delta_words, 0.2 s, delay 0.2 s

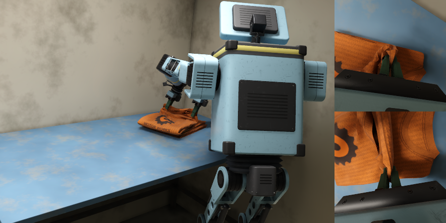R 204 549 1939, -31 95 1, 49 15 86, 7. L 45 552 2043, -36 93 6, 50 14 86, 7. Base. Camera 1437, 2 27 96, 100 -8 0

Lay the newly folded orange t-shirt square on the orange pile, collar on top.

R right 2 down 8 away 3 tipnear 2 tipleft 1 open 17 L right 2 down 7 away 2 tipnear 2 tipleft 1 open 17 B500500500
